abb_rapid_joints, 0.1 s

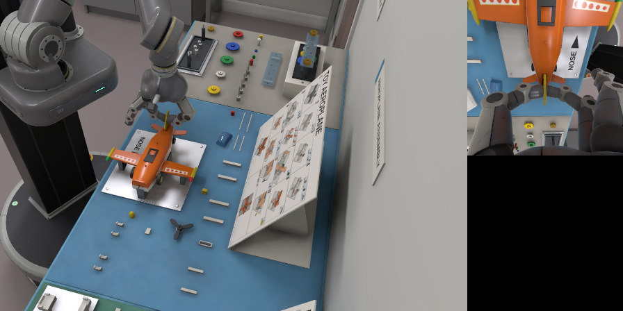R joints -100 49 -95 135 33 81 101, 369 152 90, -5 3 -100, -90 -44 3, 0, tips 0 -12 157, 30 95 176, 0 9 159, -30 95 176. Torso joints 654. Base. Camera 1006 -386 887, -40 53 -75, 75 66 7
MoveAbsJ [-100.2,48.9,-94.7,135.5,33.4,80.7,101.4], vmax, fine, tool0;
g_MoveTo 0.0;
Set_thumb [0.0,-12.4,156.6];
Set_index [30.3,95.1,176.1];
Set_middle [0.0,8.6,158.8];
Set_ring [-30.3,94.9,176.1];
Set_torso [654.0];
Set_base [0.0,0.0,0.0];

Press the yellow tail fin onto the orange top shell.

MoveAbsJ [-99.2,48.9,-93.5,135.6,34.3,79.8,101.2], vmax, fine, tool0;
Set_thumb [0.0,5.0,145.7];
Set_index [30.3,94.9,176.5];
Set_middle [0.0,-19.9,137.8];
Set_ring [-30.3,95.3,176.2];
